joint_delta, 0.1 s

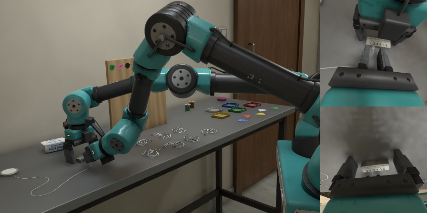R joints -9 82 26 160 -76 38, 822 4 13, -1 0 -100, -38 -92 0, 94. L joints -13 58 99 4 -31 155, 767 42 29, 80 -34 -50, -40 -92 -1, 22. Camera 225 1024 435, 28 -94 -22, -96 -27 -4

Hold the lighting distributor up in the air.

R500500500500500500461 L498502495511501494494
